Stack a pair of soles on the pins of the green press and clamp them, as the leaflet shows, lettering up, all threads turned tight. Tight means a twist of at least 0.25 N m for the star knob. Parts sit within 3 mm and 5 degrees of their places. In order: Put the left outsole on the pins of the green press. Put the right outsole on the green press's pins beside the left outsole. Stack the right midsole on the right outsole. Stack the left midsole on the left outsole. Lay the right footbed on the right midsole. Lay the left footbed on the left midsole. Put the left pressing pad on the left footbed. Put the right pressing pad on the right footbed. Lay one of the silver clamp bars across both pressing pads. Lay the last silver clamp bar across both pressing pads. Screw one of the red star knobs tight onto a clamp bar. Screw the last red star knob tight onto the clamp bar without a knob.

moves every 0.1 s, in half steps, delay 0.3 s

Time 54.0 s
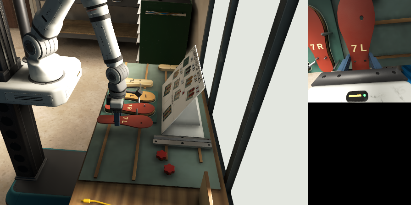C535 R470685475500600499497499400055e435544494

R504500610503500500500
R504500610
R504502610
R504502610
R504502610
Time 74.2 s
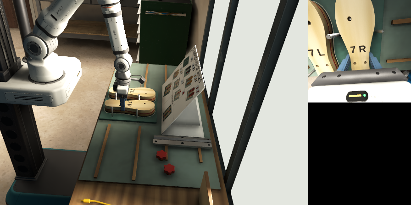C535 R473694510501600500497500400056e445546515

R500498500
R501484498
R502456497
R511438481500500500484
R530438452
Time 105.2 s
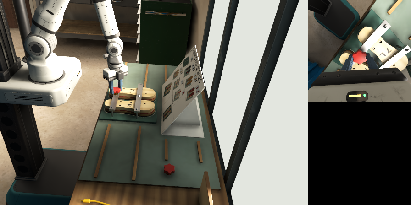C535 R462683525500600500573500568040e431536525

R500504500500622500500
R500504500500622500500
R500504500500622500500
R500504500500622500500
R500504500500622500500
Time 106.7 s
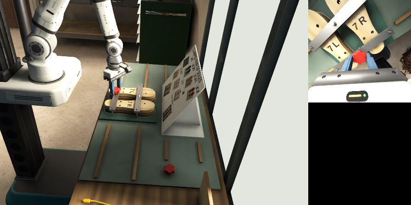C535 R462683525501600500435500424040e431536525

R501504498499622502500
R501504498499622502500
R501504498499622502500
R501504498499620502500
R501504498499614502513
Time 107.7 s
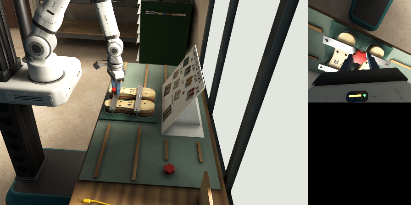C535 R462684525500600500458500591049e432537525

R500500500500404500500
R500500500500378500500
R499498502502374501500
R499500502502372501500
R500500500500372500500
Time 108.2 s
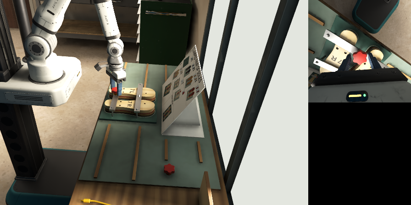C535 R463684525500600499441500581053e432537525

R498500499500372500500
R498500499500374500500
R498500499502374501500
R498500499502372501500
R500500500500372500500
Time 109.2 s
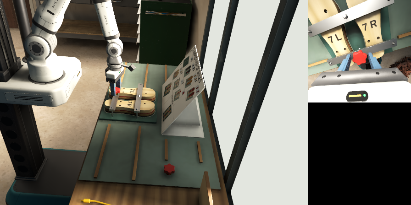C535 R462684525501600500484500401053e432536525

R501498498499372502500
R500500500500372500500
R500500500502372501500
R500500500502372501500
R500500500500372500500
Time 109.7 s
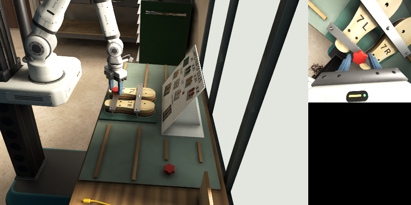C535 R462684525500600499582500442053e432536525

R500500500500374500500
R500500500500372500500
R500500500500380500476
R500500500500422500500
hold
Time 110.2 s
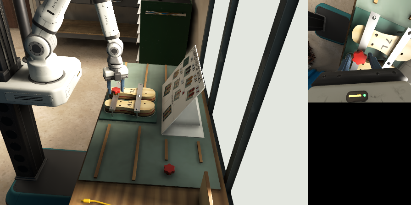C535 R462684525500600499588500548053e432537525

hold
R500500500500500500500
hold
R500500500501508498500
R500500500501550498500
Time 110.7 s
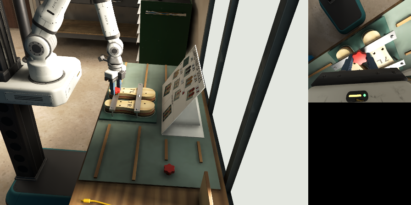C535 R462684525500600499548501588040e432537525

R500500500500594500500
R500500500500618500500
R500500500500622500500
R500500500498624499500
R500500500498624499500
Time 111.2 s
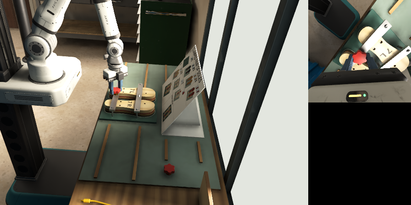C535 R462684525500600499580501560040e432537525

R500500500498624499500
R500500500498624499500
R500500500498624499500
R502500501498624499500
R502500501497624500500
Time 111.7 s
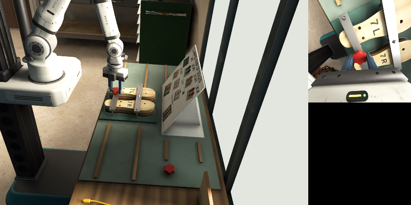C535 R462684525500600500591500457040e432537525

R503500500497624500500
R501500498497624500500
R501500498497624500500
R501500498497624500500
R501500498499624502500
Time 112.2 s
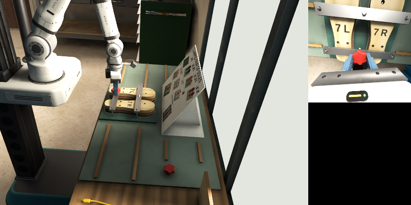C535 R462684525500600501504501400040e432537525

R501500498499624502500
R501500498499624502500
R501500498499624502500
R501500498499624502500
R501500498499624502500
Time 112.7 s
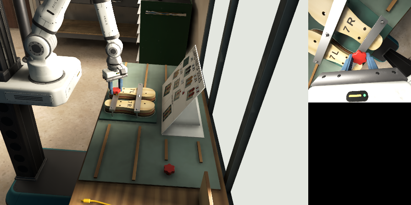C535 R462684525501600500413501450040e432537525

R501500498500624503500
R501500498500624503500
R501500498500616503500
R500500500500576503500
R500500500502532501500
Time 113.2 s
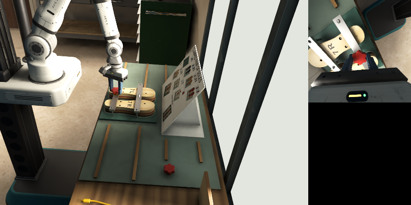C535 R462684525501600500416501554040e432537525

hold
hold
R500500500502500501513
hold
hold
hold
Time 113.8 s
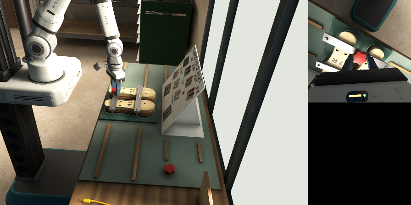C535 R462684525501600499448501585040e432537525

hold
hold
R498498499500492500500
R498498499500452500500
R500500500500406500500
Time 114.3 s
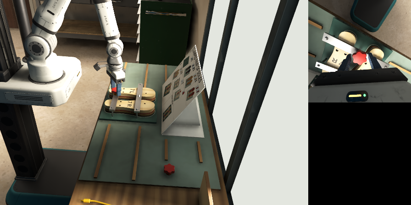C535 R462684525500600500448500585053e432537525

R500500500500382500500
R500500500500376500500
R500500500500376500500
R500500500500376500500
R500500500500376500500
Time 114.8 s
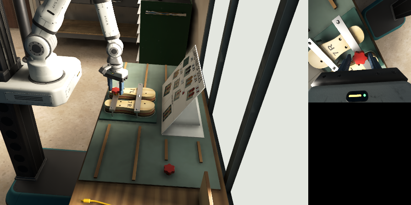C535 R462684525500600500407500537053e432537525

R500498500500376500500
R500498500499376502500
R500500500499376502500
R500500500502374501500
R500500500502376501500
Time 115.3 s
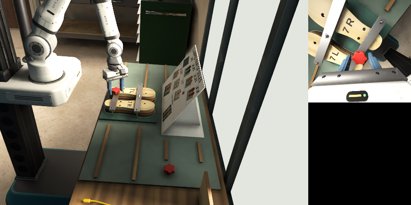C535 R462684525501600500424500435053e432537525

R500500500500376500500
R500500500500376500500
R500500500500376500500
R500500500500376500500
R500500500500376500500
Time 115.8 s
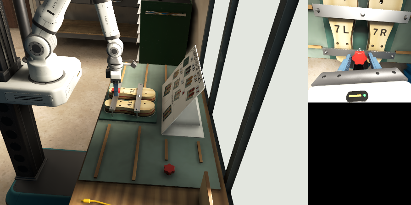C535 R462684525500600500523500403053e432537525

R498500499500376500500
R498498499500376500500
R500498500500376500500
R500500500500376500500
R500500500502376501500
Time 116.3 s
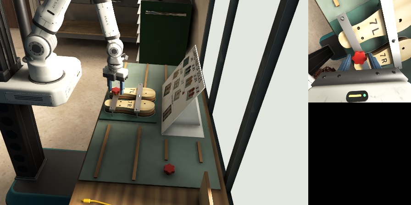C535 R462684525500600500597500476053e432537525

R500500500502376501500
R500500500500384500476
R500500500500424500500
R500500500500468500500
hold
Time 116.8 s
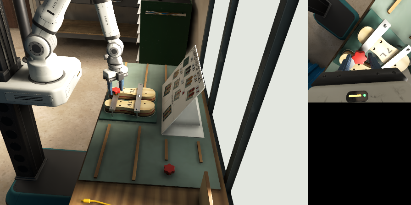C535 R462684525500600500567500574053e432537525

hold
hold
R500500500500508500500
R500500500500550500500
R500500500498596499500
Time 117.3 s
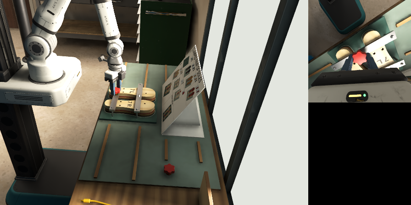C535 R462684525500600500547500588040e432537525

R500500500498622499500
R500500500498626499500
R500500500498626499500
R500500500498626499500
R500500500497626500500
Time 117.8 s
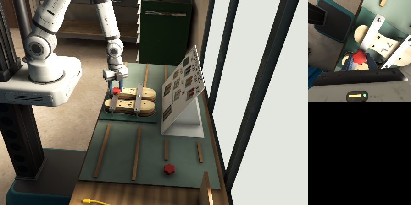C535 R462684525500600500591500540040e432537525

R502500501497628500500
R502500501497628500500
R502500501497626500500
R502500501499626502500
R503500500499626502500
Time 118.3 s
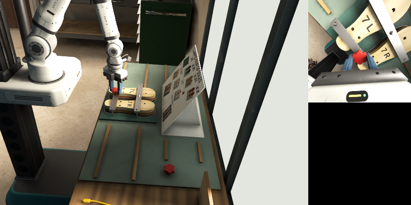C535 R462684525501600500577500436040e432537525

R503500500499626502500
R503500500499626502500
R501500498499628502500
R501500498499628502500
R501500498499626502500
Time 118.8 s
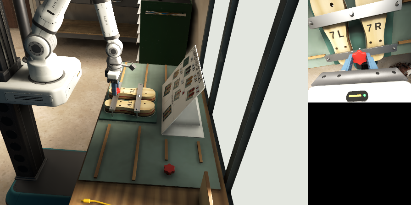C535 R462684525501600500477500403040e432537525

R501500498499626502500
R501500498499626502500
R501500498500628500500
R501500498500628500500
R501500498500626500500
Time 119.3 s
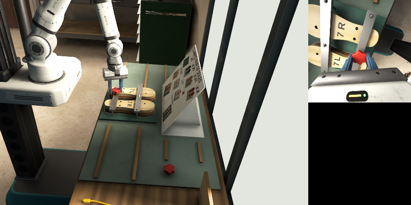C535 R462684525501600500402501478040e432537525

R501500498500626500500
R500500497500618500513
R500500497500578500500
R498500499500532500500
R500500500
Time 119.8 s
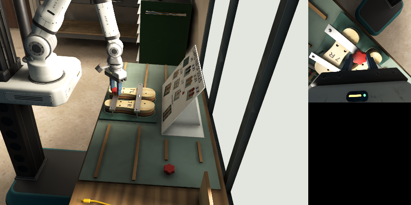C535 R462684525500600499437501578040e433537525

R500500500500492500500
R500500500500450500500
R500498500500404500500
R499498502500378500500
R500500500502372501500
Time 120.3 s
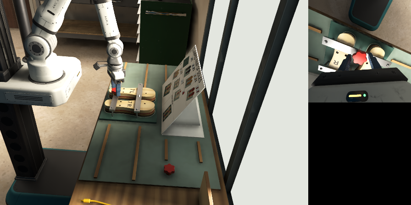C535 R462684525500600500453501588053e433537525

R500500500502372501500
R500500500500372500500
R500500500500372500500
R500500500500372500500
R500500500500374500500
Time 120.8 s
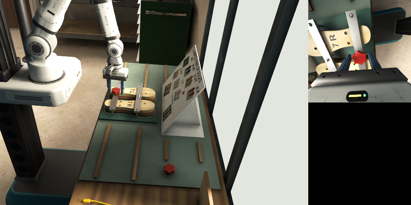C535 R462684525500600500400500502053e433537525

R498500499500374500500
R500498500500372500500
R500500500502372501500
R500500500499372502500
R500500500500372500500
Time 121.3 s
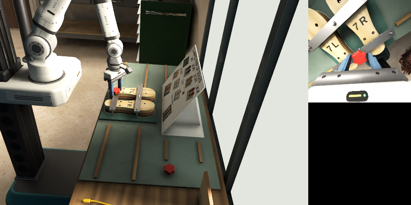C535 R462684525501600500454500411053e433537525

R500498500500372500500
R500500500500374500500
R500500500500374500500
R500500500500372500500
R498498499500372500500
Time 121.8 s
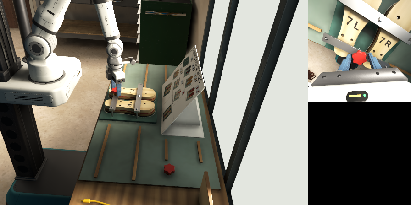C535 R462684525500600500561500420053e433537525

R498500499500372500500
R500500500500372500500
R500500500500372500500
R500500500500374500500
R500500500500382500500
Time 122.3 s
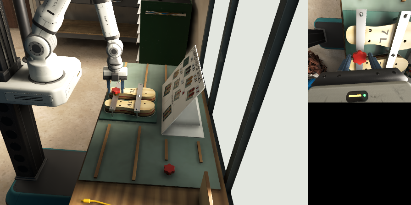C535 R462684525500600500598500520053e432537525

R500500500500422500500
hold
R500498500500494500500
hold
R500500500
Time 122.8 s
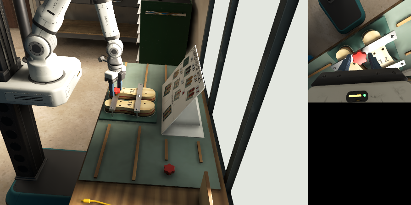C535 R462684525500600500545500589053e433537525

R500500500500500500476
hold
hold
hold
hold
hold
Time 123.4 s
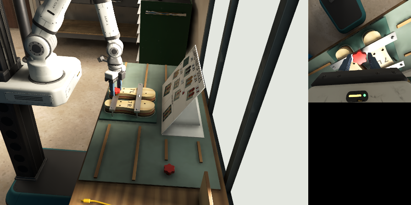C535 R462684525500600500545500590046e432537525

R500500500500510500500
R500500500500550500500
R500500500500596500500
R500500500500622500500
R500500500500628500500
